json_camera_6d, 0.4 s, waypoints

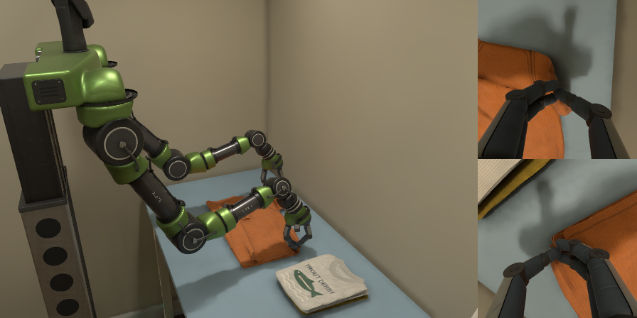R 204 301 1472, 3 92 39, -100 1 7, 0, tips 0 -4 140, 12 6 144, -12 6 144. L 142 119 1793, 3 92 39, 100 -6 5, 0, tips 0 5 141, 12 -6 144, -12 -7 144. Base. Camera 1693, -3 -92 -39
{"right": {"position": [0.204, 0.301, 1.472], "rotation": [-0.058, 0.396, -0.916, -0.998, 0.008, 0.067], "gripper": 0.000, "thumb": [0.000, -0.004, 0.140], "index": [0.012, 0.006, 0.144], "middle": [-0.012, 0.006, 0.144]}, "left": {"position": [0.142, 0.119, 1.793], "rotation": [-0.072, -0.391, 0.917, 0.997, -0.058, 0.054], "gripper": 0.000, "thumb": [0.000, 0.005, 0.141], "index": [0.012, -0.006, 0.144], "middle": [-0.012, -0.007, 0.144]}, "base": [0.000, 0.000, 0.000]}

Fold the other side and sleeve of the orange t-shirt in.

{"right": {"position": [0.200, 0.299, 1.469], "rotation": [-0.021, 0.395, -0.918, -0.999, 0.022, 0.032], "gripper": 0.000, "thumb": [0.000, 0.012, 0.131], "index": [0.012, -0.009, 0.137], "middle": [-0.012, -0.009, 0.137]}, "left": {"position": [0.114, 0.102, 1.772], "rotation": [-0.063, -0.392, 0.918, 0.997, -0.054, 0.045], "gripper": 0.000, "thumb": [0.000, -0.013, 0.131], "index": [0.012, 0.010, 0.136], "middle": [-0.012, 0.009, 0.136]}, "base": [0.000, 0.000, 0.000]}
